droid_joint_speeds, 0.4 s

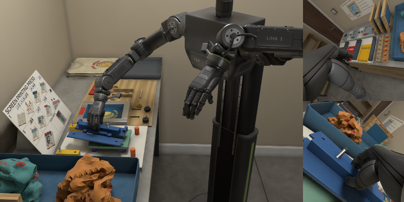R joints -3 57 -18 96 81 -33 -36, 466 -331 114, 15 11 -98, 81 55 19, 19, tips 13 23 104, 18 55 105, 4 55 106, -10 55 103, -22 52 92. L joints 144 65 -128 115 87 -67 49, 502 284 492, 0 0 -100, -100 0 0, 81, tips 13 10 103, 18 -89 104, 3 -90 105, -11 -90 102, -24 -88 86. Torso joints 921. Base. Camera 1125 819 962, -57 -67 -48, -76 65 -2

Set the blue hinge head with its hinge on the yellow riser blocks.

[-0.08, -0.84, 0.61, 0.16, -2.00, -0.59, 1.68, 0.95, -0.003, -0.002, 0.001, 0.000, 0.000, 0.000, 0.000, 0.000, 0.000, 0.001, -0.003, -0.002, -0.001, -0.002, -0.002, 0.00, 0.00, 0.00, 0.00, 0.00, 0.00, 0.00, 0.00, 0.000, 0.000, 0.000, 0.000, 0.000, 0.000, 0.000, 0.000, 0.000, 0.000, 0.000, 0.000, 0.000, 0.000, 0.000, 0.002, 0.000, 0.000, 0.000]
